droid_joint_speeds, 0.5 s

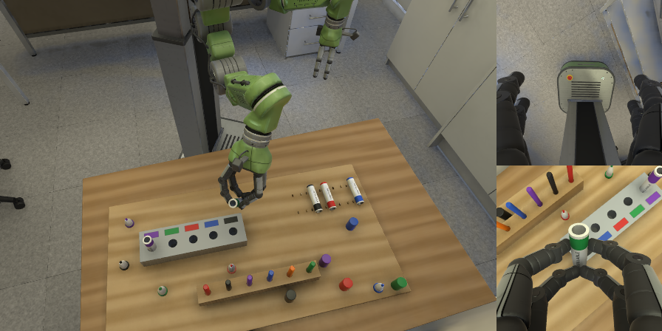R joints 54 -28 81 75 109 131 -102, 255 -602 163, -9 -51 -86, -98 18 0, 15, tips 19 -15 146, 18 16 146, -18 6 143, -18 -6 143. L joints -24 -40 90 66 112 157 -133, 384 60 79, 0 0 -100, 0 -100 0, 126, tips 18 74 147, 18 -74 147, -18 -74 147, -18 74 147. Torso joints 653. Base. Camera 354 -933 831, -13 53 -84, 96 26 2

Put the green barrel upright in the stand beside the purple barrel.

[0.07, 0.05, -0.42, 0.22, -0.16, -0.63, 0.64, 0.99, 0.000, 0.000, 0.000, 0.000, 0.000, 0.000, 0.000, 0.000, 0.000, 0.000, 0.000, 0.000, 0.00, 0.00, 0.00, 0.00, 0.00, 0.00, 0.00, 0.00, 0.000, 0.000, 0.000, 0.000, 0.000, 0.000, 0.000, 0.000, 0.000, 0.000, 0.000, 0.000, 0.000, 0.000, 0.000, 0.000]
